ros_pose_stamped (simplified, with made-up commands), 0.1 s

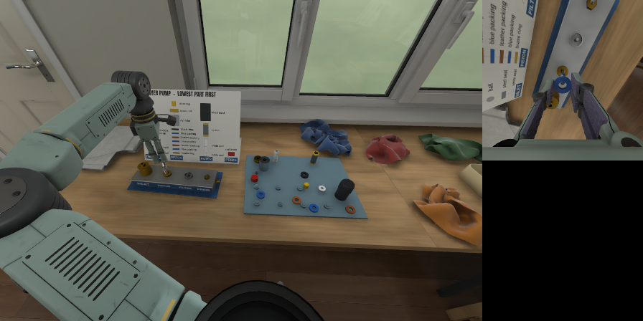R 656 406 872, 0 0 -100, -88 -47 0, 29. Base. Camera 236 18 1319, 70 16 -69, 22 -98 0
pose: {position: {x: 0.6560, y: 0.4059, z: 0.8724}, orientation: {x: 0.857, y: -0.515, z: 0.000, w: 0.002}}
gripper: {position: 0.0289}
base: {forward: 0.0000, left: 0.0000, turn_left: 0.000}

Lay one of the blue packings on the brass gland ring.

pose: {position: {x: 0.6560, y: 0.4059, z: 0.8584}, orientation: {x: 0.858, y: -0.514, z: 0.001, w: 0.002}}
gripper: {position: 0.0193}
